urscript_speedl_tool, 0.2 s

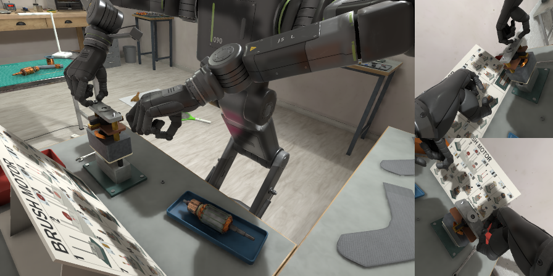R -274 282 600, 0 100 1, -33 1 -94, 7, tips 18 31 106, 18 63 108, 7 43 74, -10 40 66, -22 39 60. L -106 284 454, -30 95 -6, 93 31 18, 10, tips 17 -29 106, 18 -65 108, 6 -43 74, -10 -40 66, -21 -39 59. Base. Camera 1303, 3 52 85, 100 -6 0

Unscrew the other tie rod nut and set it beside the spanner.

speedl(in_tool([-0.004, -0.005, -0.001, -0.03, -0.01, 1.91]), a=5) # right
rq_move(235) # right
set_thumb([0.000, 0.000, 0.000]) # right
set_index([0.000, 0.000, 0.000]) # right
set_middle([0.000, 0.000, 0.000]) # right
set_ring([0.000, 0.000, 0.000]) # right
set_little([0.000, 0.000, 0.000]) # right
speedl(in_tool([0.002, -0.001, 0.000, 0.00, 0.00, 0.00]), a=5) # left
rq_move(228) # left
set_thumb([0.000, 0.000, 0.000]) # left
set_index([0.000, 0.000, 0.000]) # left
set_middle([0.000, 0.000, 0.000]) # left
set_ring([0.000, 0.000, 0.000]) # left
set_little([0.000, 0.000, 0.000]) # left
set_base([0.000, 0.000, 0.00])
